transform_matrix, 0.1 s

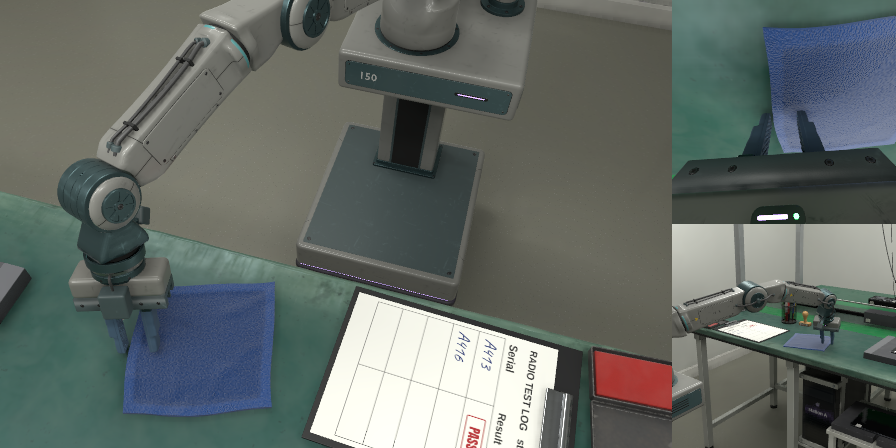R 809 -219 797, 32 12 -94, -32 95 1, 31. Camera 1082 123 1532, -58 -16 -80, -28 96 1
matrix: -0.890 -0.320 0.324 0.809 -0.297 0.947 0.120 -0.219 -0.346 0.011 -0.938 0.797; gripper: 0.031

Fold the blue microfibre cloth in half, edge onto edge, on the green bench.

matrix: -0.891 -0.320 0.323 0.810 -0.297 0.947 0.118 -0.218 -0.344 0.009 -0.939 0.795; gripper: 0.028
